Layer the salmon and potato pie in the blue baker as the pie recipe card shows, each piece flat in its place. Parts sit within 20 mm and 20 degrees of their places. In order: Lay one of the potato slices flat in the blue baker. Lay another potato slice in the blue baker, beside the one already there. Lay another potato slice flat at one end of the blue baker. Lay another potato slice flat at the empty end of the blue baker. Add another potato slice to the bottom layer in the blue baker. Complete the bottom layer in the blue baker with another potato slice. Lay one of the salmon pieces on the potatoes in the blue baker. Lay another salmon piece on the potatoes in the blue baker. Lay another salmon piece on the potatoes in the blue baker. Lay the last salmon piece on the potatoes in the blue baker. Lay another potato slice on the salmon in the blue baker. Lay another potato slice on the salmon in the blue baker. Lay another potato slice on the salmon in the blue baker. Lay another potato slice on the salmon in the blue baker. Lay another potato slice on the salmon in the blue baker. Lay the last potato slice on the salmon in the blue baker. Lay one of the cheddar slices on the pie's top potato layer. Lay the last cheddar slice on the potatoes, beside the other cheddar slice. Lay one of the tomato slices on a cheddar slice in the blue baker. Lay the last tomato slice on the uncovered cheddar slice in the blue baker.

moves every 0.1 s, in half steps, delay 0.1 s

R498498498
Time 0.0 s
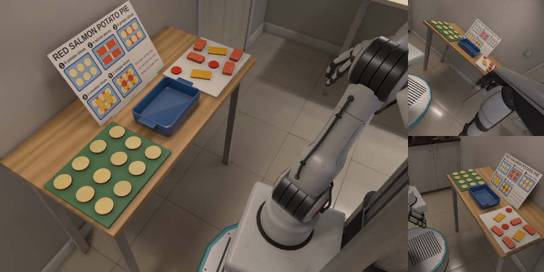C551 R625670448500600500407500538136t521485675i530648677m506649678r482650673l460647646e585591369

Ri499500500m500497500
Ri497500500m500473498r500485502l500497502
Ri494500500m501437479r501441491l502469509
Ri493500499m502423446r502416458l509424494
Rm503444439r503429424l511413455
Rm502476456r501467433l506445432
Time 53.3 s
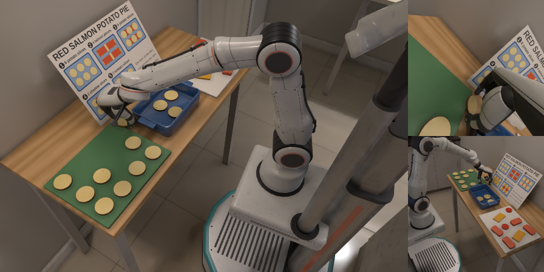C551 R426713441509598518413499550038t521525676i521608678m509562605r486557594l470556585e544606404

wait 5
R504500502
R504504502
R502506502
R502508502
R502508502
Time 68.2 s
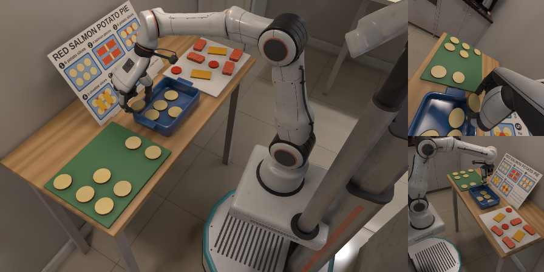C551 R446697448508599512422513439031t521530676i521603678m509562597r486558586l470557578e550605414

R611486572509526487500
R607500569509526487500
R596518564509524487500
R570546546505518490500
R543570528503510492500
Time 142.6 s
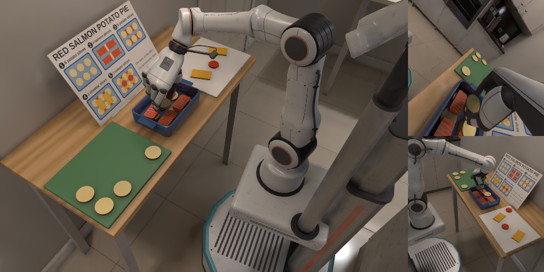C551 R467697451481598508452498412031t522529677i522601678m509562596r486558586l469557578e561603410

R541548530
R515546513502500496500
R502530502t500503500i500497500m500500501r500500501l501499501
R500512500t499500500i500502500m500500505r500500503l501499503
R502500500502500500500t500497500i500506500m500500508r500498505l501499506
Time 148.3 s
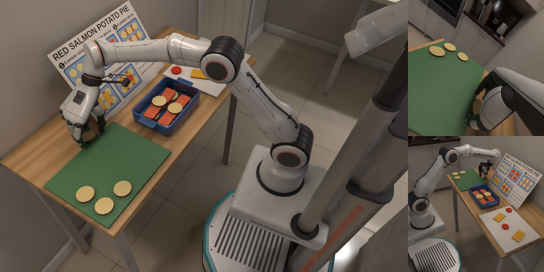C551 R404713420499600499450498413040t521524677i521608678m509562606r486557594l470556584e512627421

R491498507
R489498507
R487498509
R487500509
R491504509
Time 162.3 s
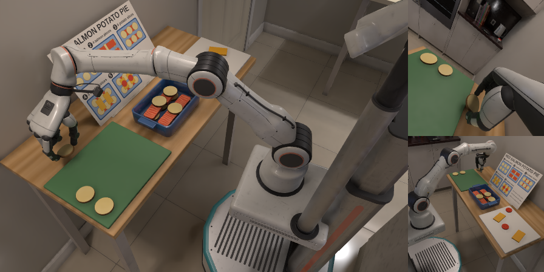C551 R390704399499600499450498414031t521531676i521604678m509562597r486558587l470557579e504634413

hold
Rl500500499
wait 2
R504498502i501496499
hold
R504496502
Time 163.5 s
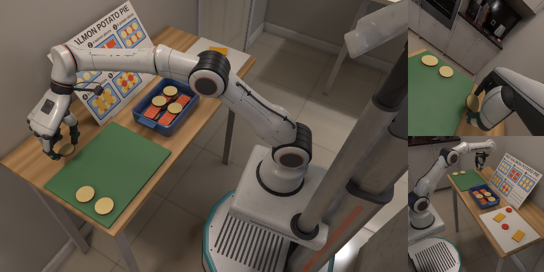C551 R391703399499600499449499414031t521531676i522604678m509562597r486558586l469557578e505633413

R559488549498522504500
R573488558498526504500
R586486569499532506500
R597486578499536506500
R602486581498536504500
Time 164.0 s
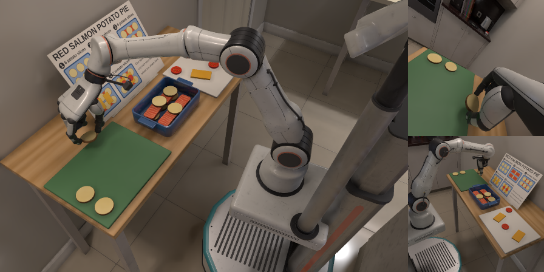C551 R408700415494600497430494429031t521531676i522604678m509562597r486558586l469557578e525616414

R604488581500536504500
R606488583500538504500
R604486581500538504500
R599490577502538504500
R597496576502536504500
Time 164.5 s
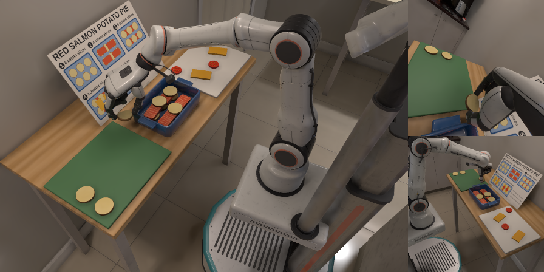C551 R435697437486599499410487459031t521531676i522604678m509562597r486558586l469557578e554604410

R582510563502530502500
R563528549502522500500
R537540529504514498500
R513542511
R502530502t500503500i500497500m500500501l501499501
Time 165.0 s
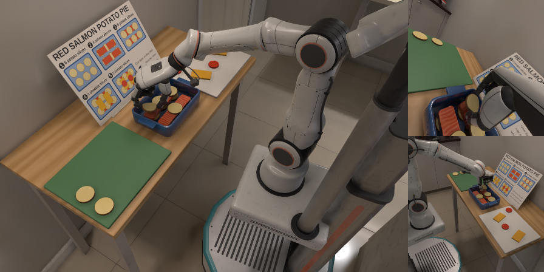C551 R452703451484599504403485480031t521531676i522604678m509562597r486558586l469557578e568602403

R500514500t500499500i500501500m500500504r500500503l501499503
Rt500495500i500503500m500500508l501499506
Rt500495500i500504500m500500508l500499506
Rt500495500i500503500r500500503l500499503
Rt500498500l500500501
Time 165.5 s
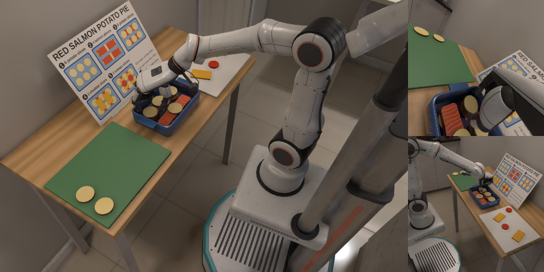C551 R452706451485599504403486479037t521526676i521607678m509562605r486558590l470556584e566602404

Rr500500503
R500498500r500499502
hold
Rr500499501
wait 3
R500500498
hold
hold
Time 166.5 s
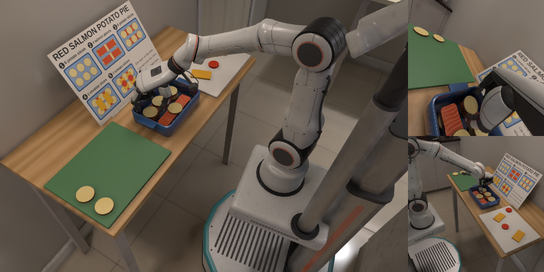C551 R451706451485599504403486479039t521525676i521608678m509562606r486557594l469556584e566602404

R502494500
R502476500
R498458496500498500500t500503500i500497500
R490448473498492498500t500509500i500492500
R477450446498484496500t500512500i500488500
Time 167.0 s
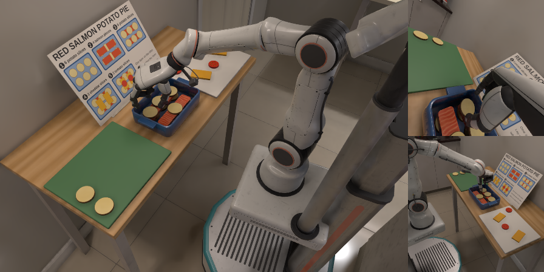C551 R451700450485599504403486478037t521526676i521607678m509562606r486557594l469556584e568602403

R464470415500476496500t500512500i500488500
R454494392500470496500t500501500i500498500m500500499
R451512382497468494500t500502499i500497499m500500496r500500497l501500498
R451516382497468494500t500502500i500497500m499500500r499500500l501500500
R451520380498466496500t500503500
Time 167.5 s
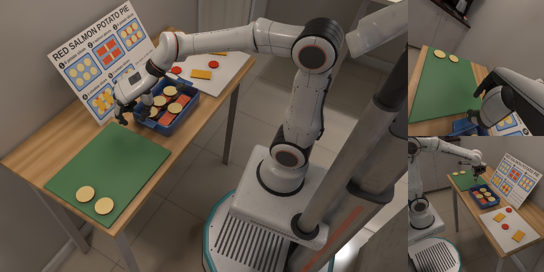C551 R440697424490599501411491455021t521536676i522596678m509562604r486557592l470556583e565602404

R451520382498466496500t500502501m500500502r500500502
R453520384498468496500t500501500i500498499
R451520382498468496500t500503499i500496499m500500497r500501497l500500498
R451522382498466498500t500501500i500499500m500500501r499500500l500500501
R451522382498466498500t500503500i500497500m500500498r500500498l500500499
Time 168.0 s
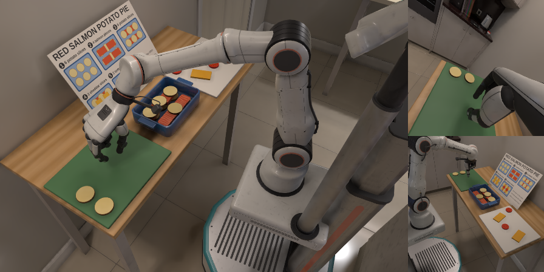C551 R427702391496600499429496430014t522541676i522591677m509562604r486557592l470556583e549605405

R454520386498468498500m500500497r500500497l501500497
R456518391498472498500t499500500i499501500m500500501r500500501l501500501
R468514416498478498500
R481508445498484500500t500498500r500500503
R490502473
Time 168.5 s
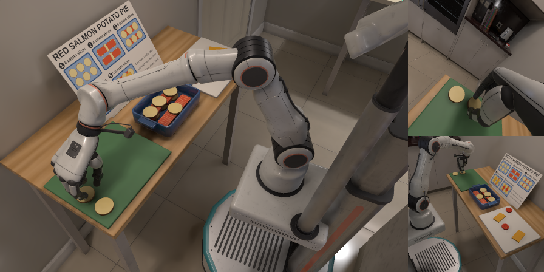C551 R417707364500600500449500414014t521541676i522592678m509561605r486557593l470556585e529612400

R497500492
hold
hold
hold
R502498502500500500500
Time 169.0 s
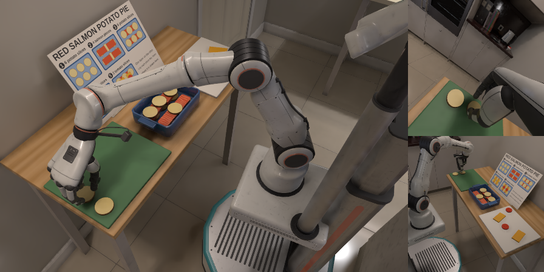C551 R416708362499600499451498413015t521540676i521593678m509561605r486557594l470556585e527614399

R506504501
R512514499
R512522501
R507520505m499501500
R489512515i501500500
R466504529
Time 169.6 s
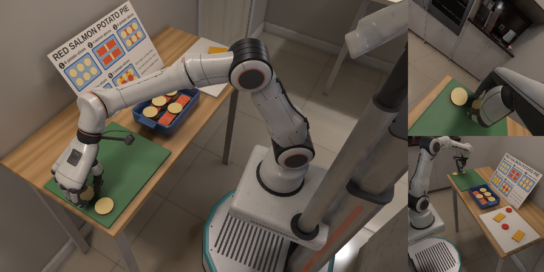C551 R417712362499600499451499413015t521540676i521593678m509561605r486557594l470556585e527614399

R447500541
R438500550t500502500i499498500r500500499l500500499
R434500552t500503499i499497499m501500496r500501496l500500497
R431500554r500500496l500500496
R432500552m500500495r500500496
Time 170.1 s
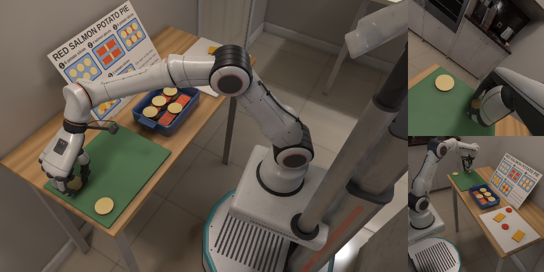C551 R403713373500600499451499413014t522541676i522592678m509562604r486557592l470556584e515622402

R434500552t500502500m500500496r500501496l501501497
R444498545500502502500m500500496l501501497
R459500532
R478500518t499500500i500501500m500500499
R493498507t500492501i500507501m500500503r500500503l500499502
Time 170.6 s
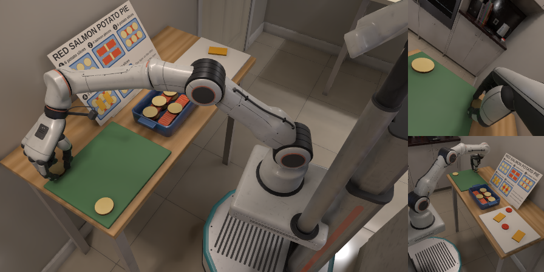C551 R387713385500600498450499413012t522543676i522590677m509562598r486558587l470557579e501636408

R500498502t499485501i499515501m500498505r500499506l501498504
Rt500483501i499516501m499499507r500499507
Rt500487500r499500503l500500503
Rt500491500r500500502l500500502
Rr500500501
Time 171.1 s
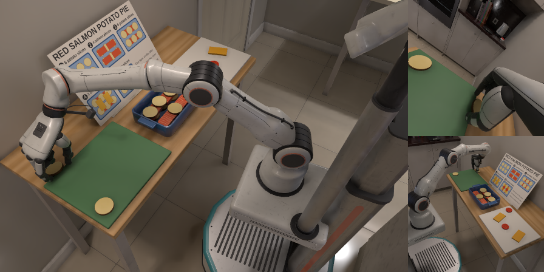C551 R386713386499600499450499413036t521527677i521607678m509561604r486557593l470555583e500638408

Rt500496500l500500501
hold
hold
R500498502t500500499
R498498504t500501500
R496498504t500502500
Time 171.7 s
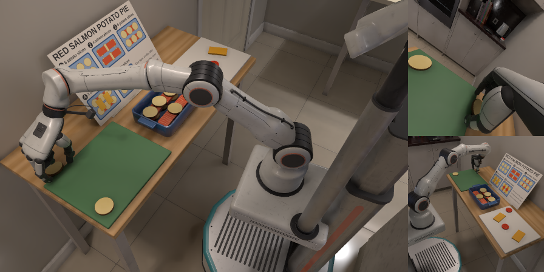C551 R386713386499600499450499413042t521522676i521608678m508561605r486557594l469555584e500638408

R493498507t500502501
R491498509t500502500
R487498511
R487500509
R487502509
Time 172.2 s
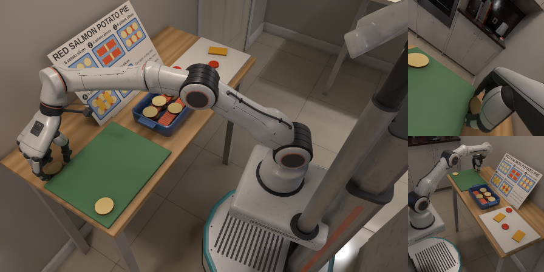C551 R383713387499600499450499413039t522525677i521608678m508561605r486557594l469555584e498641409

R491504507
R497510506
R500510502
R502508502
R502502502
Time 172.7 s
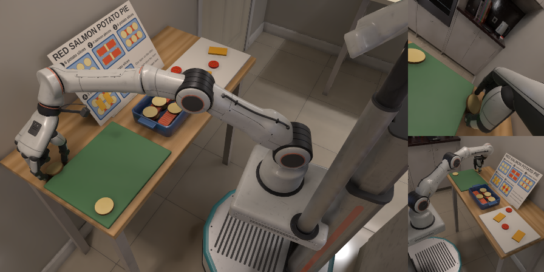C551 R380715389500600499450499413039t522525676i521608678m508561605r486557594l469555584e495646410

hold
hold
Rt500505500i500494500
hold
Rt500505500i500494499
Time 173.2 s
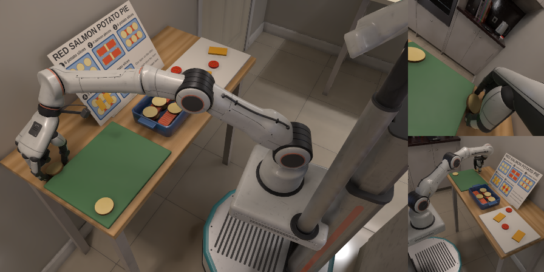C551 R380716389499600499450499413035t522527676i521606678m508561605r486557594l469555584e495646410

Rt500504500i500495499
Rt500505500
Rt500502500i500498500
Rt500504499i500496499m500501497r500500497l501501498
Rm500500496r500500496l501501497
R502494500m500500495r500500496l501501496
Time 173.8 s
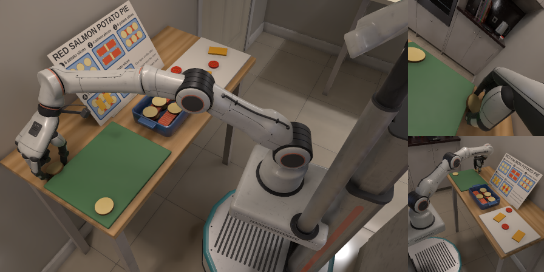C551 R380716389499600499450499413033t521529677i521604678m509562604r486557594l470555584e495646410

R502486500i500496500m500500496r500500496l500500497
R504470500m500501496r500501496l500501497
R508452499
R514444495
R519448490r499501499
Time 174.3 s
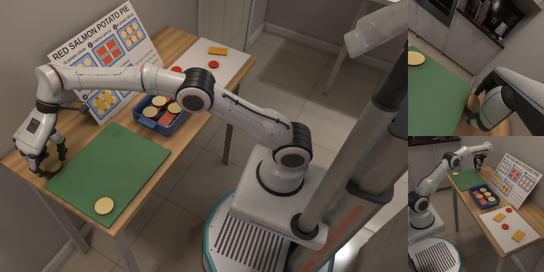C551 R381710388499600499450498413032t521529676i521603678m509562597r486558587l470557579e496644409

R517464492
hold
R504496500
hold
hold
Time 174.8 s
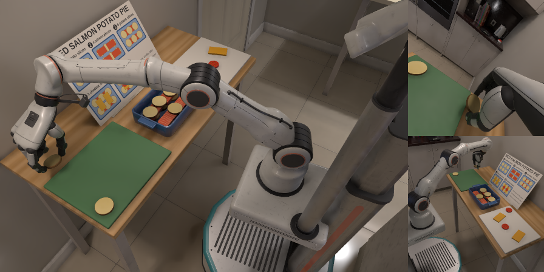C551 R383703387499600499450498413032t521529676i521603678m509563597r486558586l469557578e499640409

hold
hold
R504498502
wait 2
R502496502
hold
R506496503
R520496516500502500500
